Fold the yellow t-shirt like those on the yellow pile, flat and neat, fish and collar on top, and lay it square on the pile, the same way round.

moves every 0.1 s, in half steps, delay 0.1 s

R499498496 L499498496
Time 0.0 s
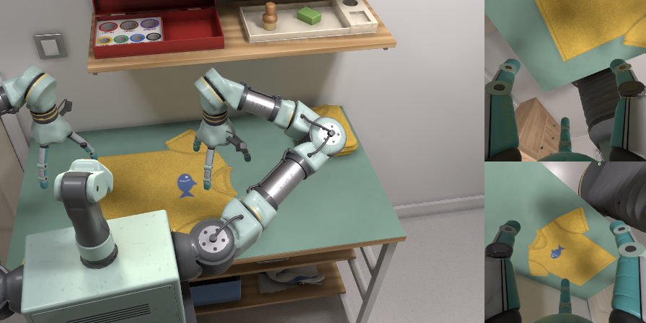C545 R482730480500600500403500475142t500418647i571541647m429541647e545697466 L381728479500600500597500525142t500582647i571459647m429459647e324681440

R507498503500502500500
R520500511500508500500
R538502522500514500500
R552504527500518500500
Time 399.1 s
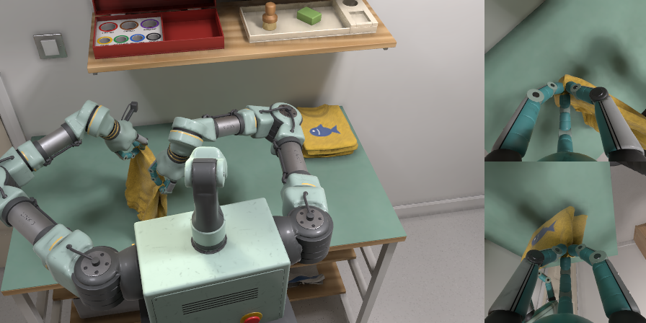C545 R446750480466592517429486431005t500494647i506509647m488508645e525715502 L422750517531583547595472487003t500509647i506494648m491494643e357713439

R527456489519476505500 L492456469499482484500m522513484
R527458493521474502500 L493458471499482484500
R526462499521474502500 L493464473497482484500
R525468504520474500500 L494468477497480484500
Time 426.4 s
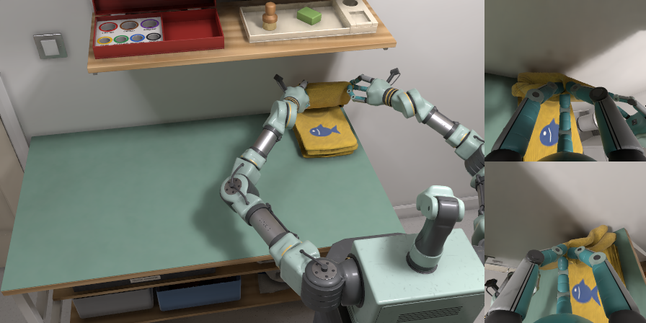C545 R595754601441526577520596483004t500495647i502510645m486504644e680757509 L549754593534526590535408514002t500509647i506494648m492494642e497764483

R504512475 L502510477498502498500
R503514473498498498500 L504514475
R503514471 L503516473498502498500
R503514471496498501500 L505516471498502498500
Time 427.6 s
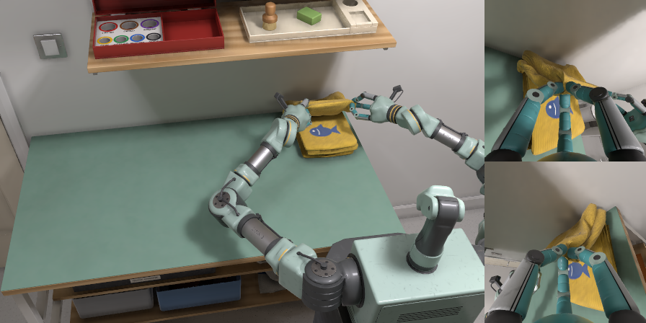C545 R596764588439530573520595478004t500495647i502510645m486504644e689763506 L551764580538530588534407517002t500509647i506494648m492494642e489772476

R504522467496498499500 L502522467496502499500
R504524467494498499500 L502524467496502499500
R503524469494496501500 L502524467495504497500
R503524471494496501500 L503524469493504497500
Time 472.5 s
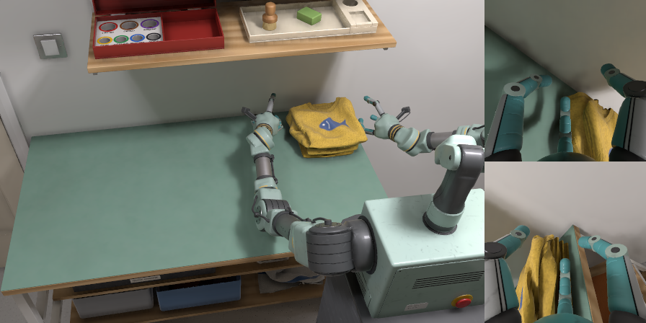C545 R613788601459525588514597478068t500432646i528516647m478512647e681735508 L524786601517527595512404525068t500568647i528484647m479488647e522778475

R494514499 L513524504504490497500
R494510499502506500500 L511518502504492497500
R494508499 L508514501504492497500
R496506499
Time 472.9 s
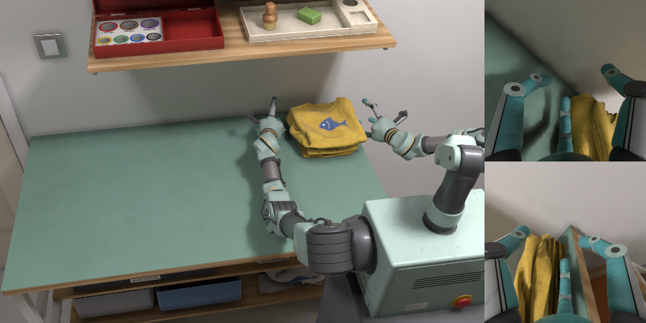C545 R612791601462524590513597480068t500432646i528516647m478512647e679739508 L526791602512525596509403524068t500568647i528484647m479488647e528780475

hold
hold
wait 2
R500494498500502500500 L502496498
R500492498500504500500 L504496499
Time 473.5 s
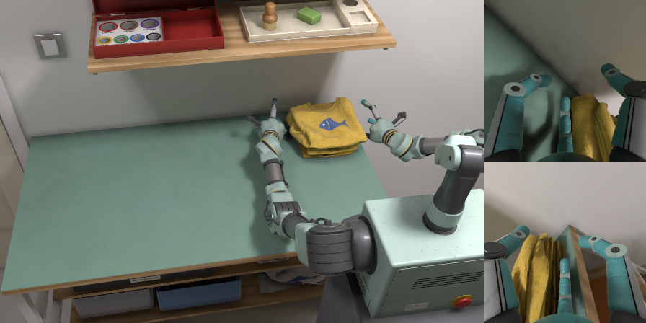C545 R612792601463524590513597480068t500432646i528516647m478512647e677740508 L526792602510523597508403523068t500568647i528484647m479488647e530781475

L508494499
R500492500502506500500 L508494499
R500490500502506500500 L510494498
R500488500502508500500 L510494500
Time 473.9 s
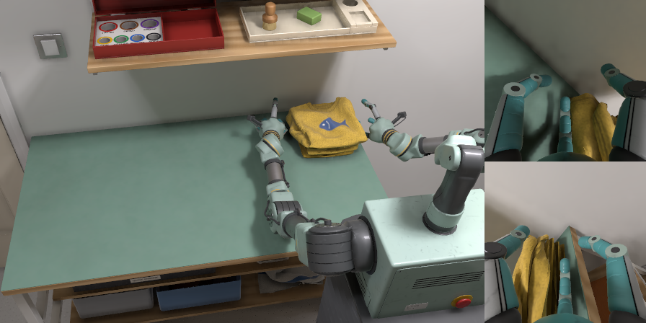C545 R612792602465524591513597479068t500432646i528516647m478512647e677739509 L527792603510523597508403523068t500568647i528484647m479488647e531780475

R498488500500508500500 L510492500
R498488500500508500500 L508492499
R498488500500506500500 L508490499
R498486498502506500500 L508488497500502500500
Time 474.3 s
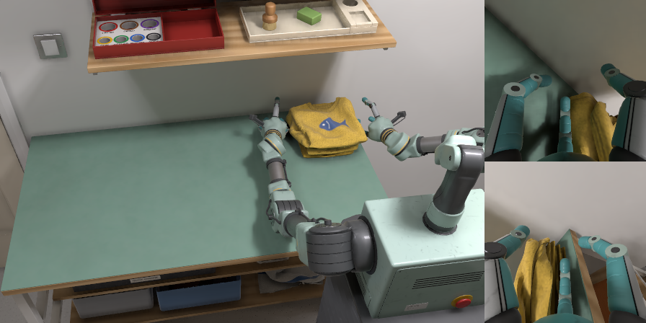C545 R612790602470523592512597479068t500432646i528516647m478512647e676739509 L529792603510523597508403523068t500568647i528484647m479488647e532780476

R496486499502506500500 L508486499498502500500
R493486497502506500500 L506484497
R491486497502506500500 L504482497498500500500
R491486497502506502500 L504482497
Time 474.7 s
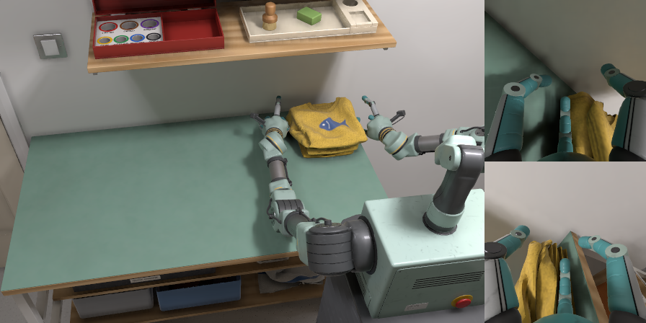C545 R611788603473523594511597480068t500432646i528516647m478512647e674738509 L530790604511524596508403523068t500568647i528484647m479488647e532780476

R489486498502506502500 L504482497498500500500
R489488498 L506482497
R489488496500504500500 L506484497498500500500
R491488497500504500500 L508486497
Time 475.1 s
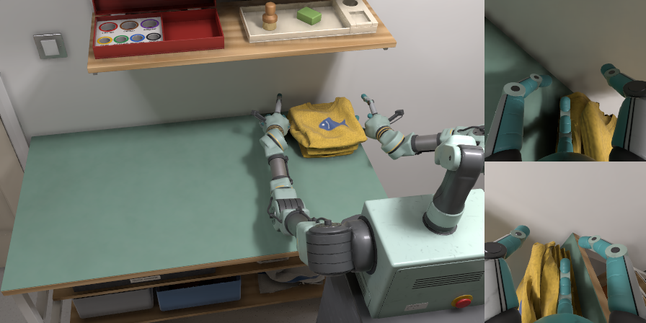C545 R610787603476522595510598480068t500432646i528516647m478512647e673738510 L530788604511525596508403524068t500568647i528484647m479488647e533779477

R491488497502504500500m501500500 L508486497498498500500
R491488497 L506486497
R489490496502502502500 L506486497
R489490496m499499500 L504488497e489492504
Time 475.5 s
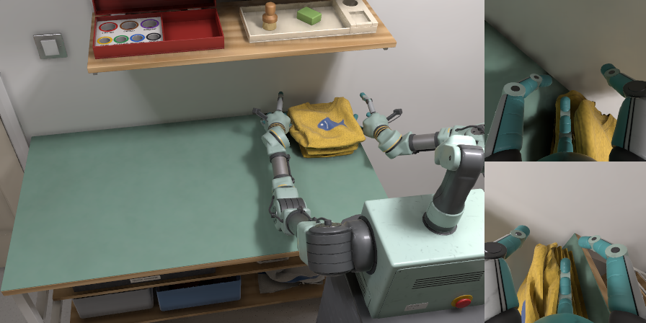C545 R609785603478521595510598481067t500432646i528516647m480513647e671738510 L532786604510526596508404526068t500568647i528484647m479488647e534779477

R491490496500502502500m498499500 L504488497e468488504
R493492497500502500500m496499500 L501490496498498500500e445482502
R493492497m496500500 L501494496e447480501
Rm496501500
